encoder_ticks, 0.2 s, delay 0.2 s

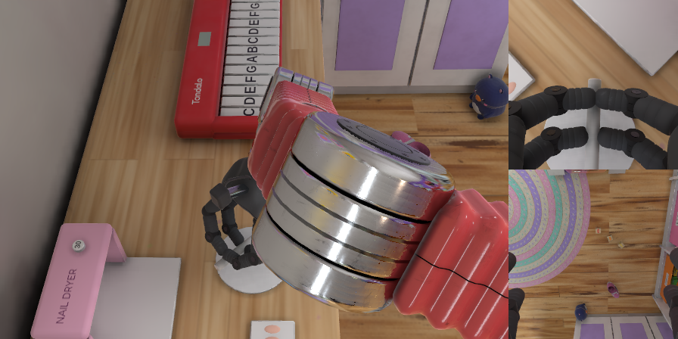R joints 113 11 -85 90 106 -97 -9, 468 39 243, 0 0 -100, 0 100 0, 126, tips 18 -74 147, 18 74 147, -18 74 147, -18 -74 147. L joints -20 114 -9 93 -88 77 54, 328 685 52, -35 36 -86, 71 70 0, 0, tips 18 8 130, 18 -5 130, -18 -11 131, -18 12 130. Torso joints 342. Camera -61 609 735, 62 6 -78, 4 -100 -5
3334,2172,1077,3075,3254,941,1946,126,18,-74,147,18,74,147,-18,74,147,-18,-74,147,1821,3348,1949,3112,1051,2923,2660,0,18,8,130,18,-5,130,-18,-11,131,-18,12,130,342

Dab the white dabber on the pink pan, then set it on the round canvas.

3334,2172,1077,3076,3254,941,1946,126,18,-74,147,18,74,147,-18,74,147,-18,-74,147,1821,3342,1936,3114,1041,2914,2666,0,18,6,129,18,-2,128,-18,-7,129,-18,8,128,342
